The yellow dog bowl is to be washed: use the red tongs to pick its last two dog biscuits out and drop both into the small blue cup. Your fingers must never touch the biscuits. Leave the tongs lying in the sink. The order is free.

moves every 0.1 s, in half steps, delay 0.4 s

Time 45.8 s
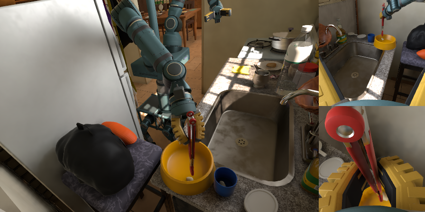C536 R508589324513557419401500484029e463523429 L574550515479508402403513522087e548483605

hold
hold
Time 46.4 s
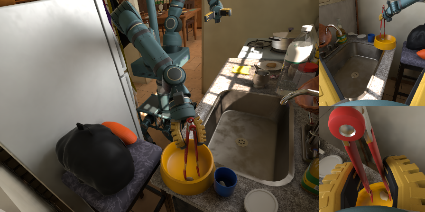C536 R508590325513557419401500484028e463523429 L574550515479507402403514522087e548483605

R494526500
R498518500
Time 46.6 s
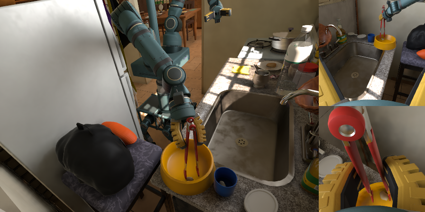C536 R508590325513557419401500484028e463524429 L574550515479507402403514522087e548483605

R500508500
hold
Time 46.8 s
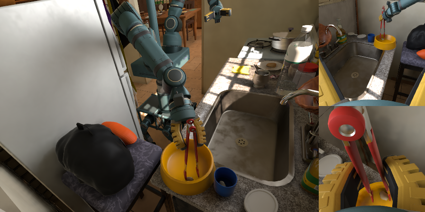C536 R507593325513557419401500484028e463525428 L574550515479507402403514522087e548483605

hold
R502500500500500500490
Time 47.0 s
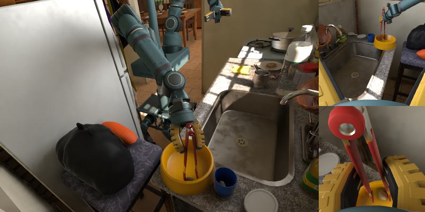C536 R507595325513557419401500484028e462527427 L574550515479508402403514522087e548483605

R502500500500500500490
R500500500500500500490
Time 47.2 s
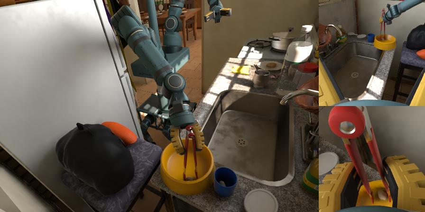C536 R507596324513557419401500484028e462527427 L574550515479507402403514522087e548483605

hold
hold
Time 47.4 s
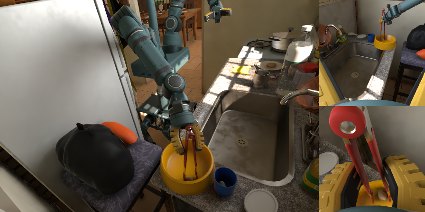C536 R507596324513557419401500484028e462527427 L574550515479507402403514522087e548483605

R500500500500500500490
R500500500500500500490
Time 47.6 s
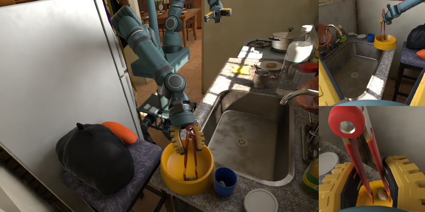C536 R507596324513557419401500484028e462527427 L574550515479507402403514522087e548483605

hold
hold
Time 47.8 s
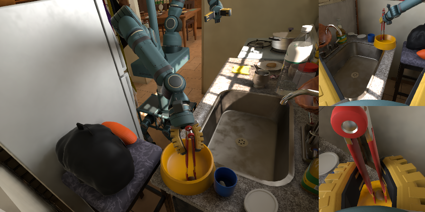C536 R507596324513557419401500484022e462527427 L574550515479507402403514522087e548483605

hold
R500486500
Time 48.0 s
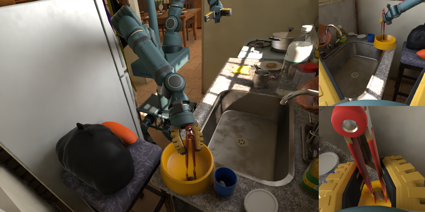C536 R507596324513557419401500484020e462527427 L574550515479507402403514522087e548483605

R500470500
R502444500
R502424500
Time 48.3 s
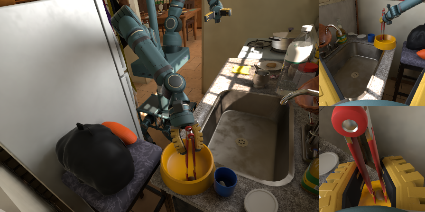C536 R507596324513557419401500484020e462527427 L574550515479507402403514522087e548483605

R516416497500498500500
R537424493500496500500
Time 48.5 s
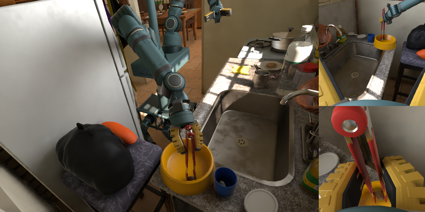C536 R507593324513557419401500484020e463525428 L574550515479508402403514522087e548483605

R563450485500494500500
R586482479500492500500
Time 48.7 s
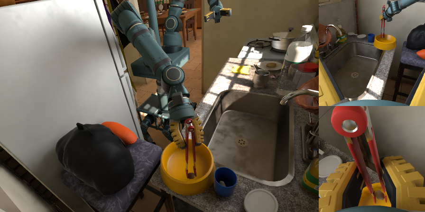C536 R507585324513557419401500484020e463520431 L574550515479507402403514522087e548483605

R588506479500492500500
R580512480500494500500
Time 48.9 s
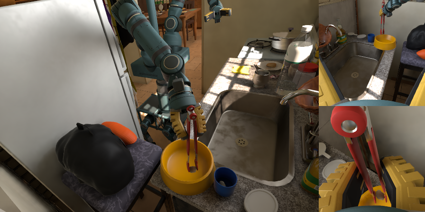C536 R511577324514557419402500483020e465518432 L574550515479507402403514522087e548483605

R557514487498496500500
R535512493
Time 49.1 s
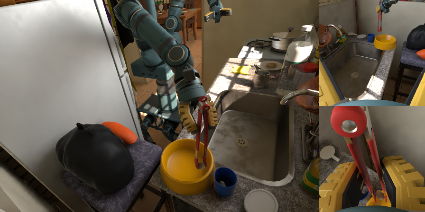C536 R520574322517557420402500480020e469522430 L574550515479507402403514522087e548483605

R514506497500498500500
hold
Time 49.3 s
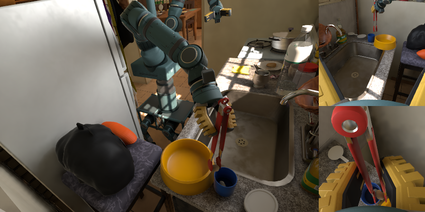C536 R529576319519557420403500477020e475528427 L574550515479508402403514522087e548483605

R500500500
hold
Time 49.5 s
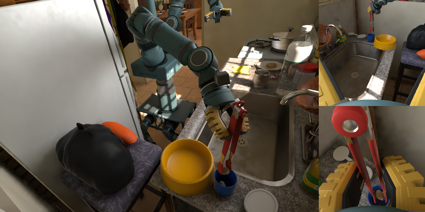C536 R533577318519557420403500477020e478531426 L574550515479508402403514522087e548483605

hold
R498506502
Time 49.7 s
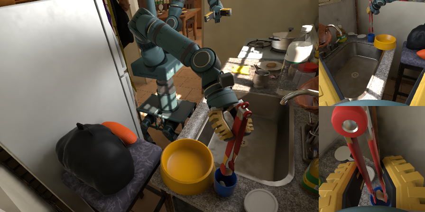C536 R533577318520557420403500476020e478531426 L574550515479508402403514522087e548483605

R496514504
R496518504
R496518504500500500510
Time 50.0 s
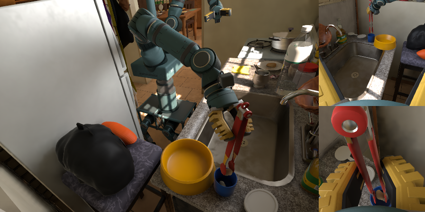C536 R534578318520557420403500476020e478531426 L574550515479507402403514522087e548483605

R498512504500500500506
hold
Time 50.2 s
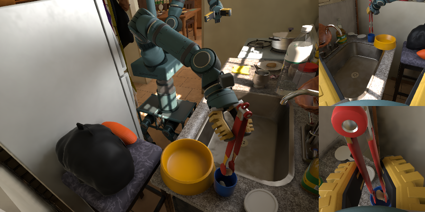C536 R533579318520557420403500476020e478531426 L574550515479507402403514522087e548483605

hold
hold
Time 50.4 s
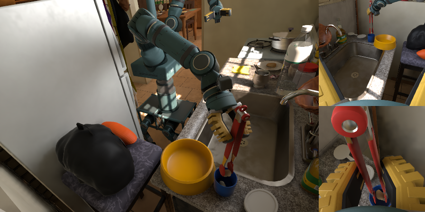C536 R533581319520557420403500476020e478531426 L574550515479508402403514522087e548483605

hold
R500498500500500500496
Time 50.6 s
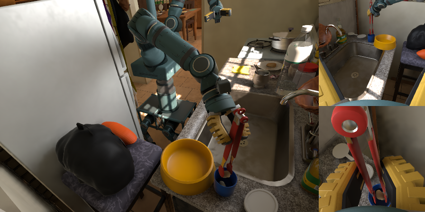C536 R533582319520557420403500476020e478531426 L574550515479508402403514522087e548483605

hold
hold
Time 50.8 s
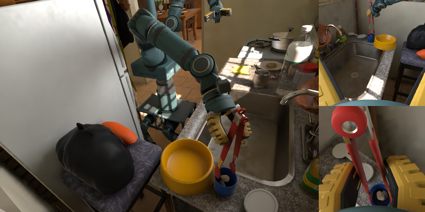C536 R533582319520557420403500476026e478531426 L574550515479507402403514522087e548483605

hold
R503496512502500500490
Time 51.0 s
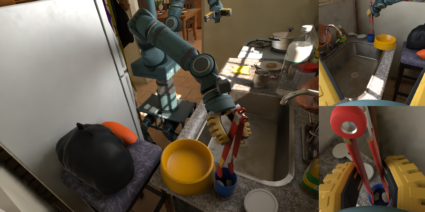C536 R533582319520557420403500476025e478531426 L574550515479507402403514522087e548483605

R510490529504502498490
R517484543506504496492
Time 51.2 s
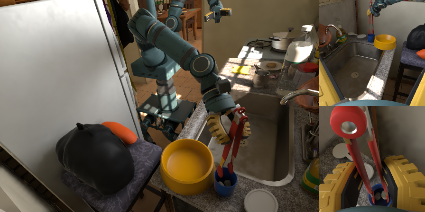C536 R533581319520557420403500476025e478531426 L574550515479507402403514522087e548483605

R522486554510504497492
R523498560518506495495
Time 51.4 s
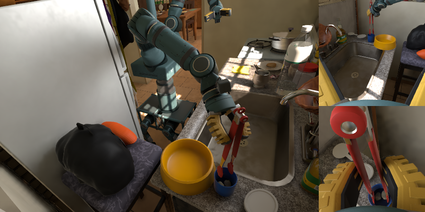C536 R533582319520557420403500476021e478530426 L574550515479508402403514522087e548483605

R523512562525510494495
R523526560529512492495
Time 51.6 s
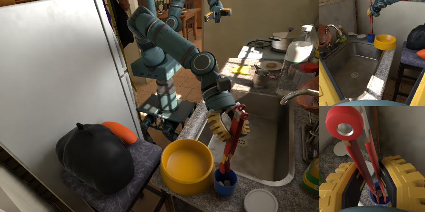C536 R534580323519558421403501477015e477526428 L574550515479508402403514522087e548483605

R522534554533512493500
R520538552535512491500e497514492
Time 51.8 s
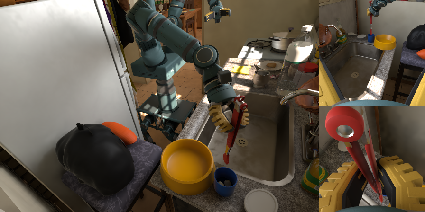C536 R537579329519562424402504479013e477523430 L574550515479507402403514522087e548483605

R520538552533512491500e495516492
R520538554533512491500
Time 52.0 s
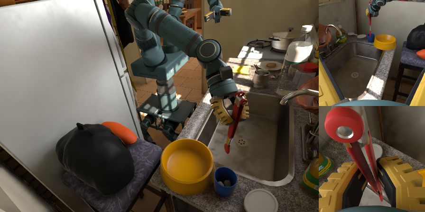C536 R539581336518568429402508483012e477521431 L574550515479507402403514522087e548483605

R522540556533512491500
R520542554533512491500
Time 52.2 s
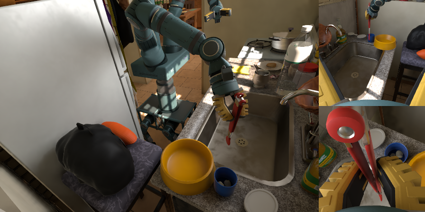C536 R542585342517576438401513489011e477522430 L574550515479507402403514522087e548483605

R520546556535512491500
R521554560535514491500
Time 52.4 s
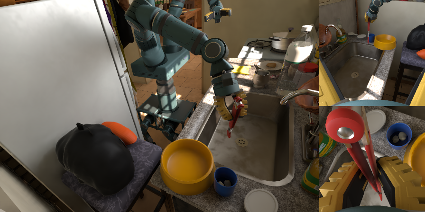C536 R544589348517583447402518496011e477524429 L574550515479508402403514522087e548483605

R521558560533514493500
R521566564533512493500
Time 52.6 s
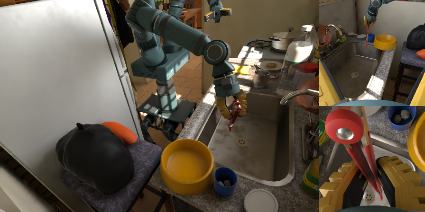C536 R546594354518588456402522503011e477526428 L574550515479507402403514522087e548483605

R519570564531512490500
R519576566531512490500
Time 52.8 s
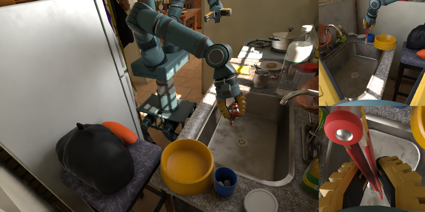C536 R548599360520592467404524511011e477528427 L574550515479508402403514522087e548483605

R519576564529510492500
R519576564529510492500
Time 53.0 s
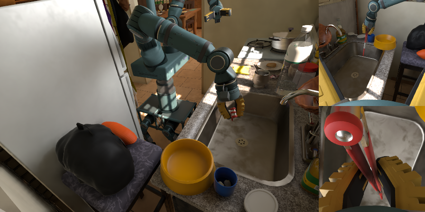C536 R551606367521595478405525519011e478531426 L574550515479507402403514522087e548483605

R521578566531512490500
R519580564529512490500
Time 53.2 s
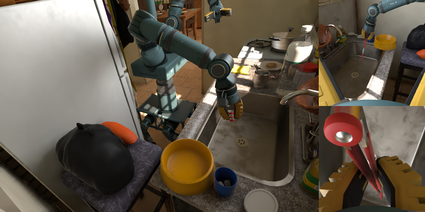C536 R553614374524596488407526526011e478536424 L574550515479508402403514522087e548483605

R517580558527510492500
R516578549523508494500
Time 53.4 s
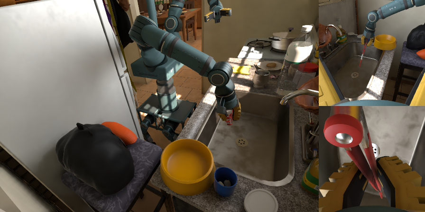C536 R555623381526597497409525532011e478540423 L574550515479508402403514522087e548483605

R515574539516506495500
R514566527512504497500
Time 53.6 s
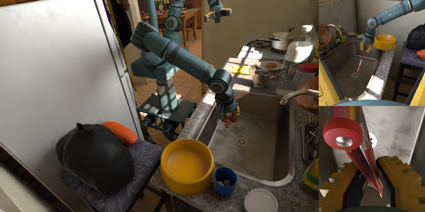C536 R558631388530595507412525540011e478546421 L574550515479508402403514522087e548483605

R512562521508502497500
R511562515504502498500
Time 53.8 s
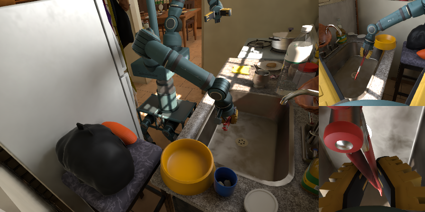C536 R559640394533593515414523545011e479553420 L574550515479508402403514522087e548483605

R509560511502502498500
R509562507
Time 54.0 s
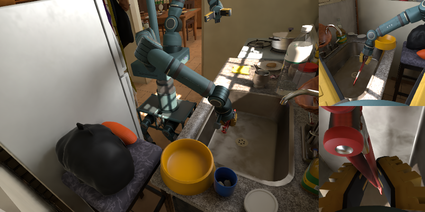C536 R561648398534592519415522548011e480560420 L574550515479508402403514522087e548483605

R507562507502500500500
R508550505
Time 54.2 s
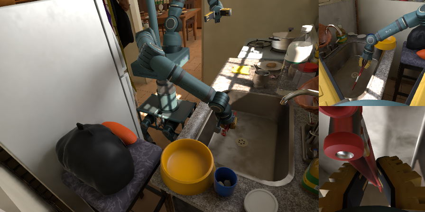C536 R562655400535591522416521549011e482565420 L574550515479508402403514522087e548483605

R506538502
R504520502
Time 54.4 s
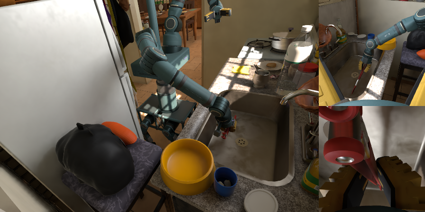C536 R563662401536591522416521550012e484571420 L574550515479508402403514522087e548483605

hold
R500500500
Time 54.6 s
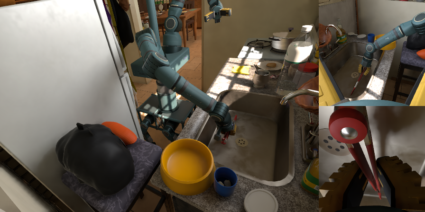C536 R564668402536591523416520550012e486576421 L574550515479508402403514522087e548483605

hold
R500500500500500500540
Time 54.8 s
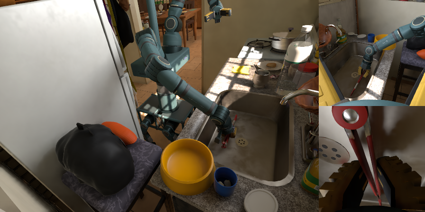C536 R565672402536591523416520550011e486578421 L574550515479508402403514522087e548483605

hold
hold
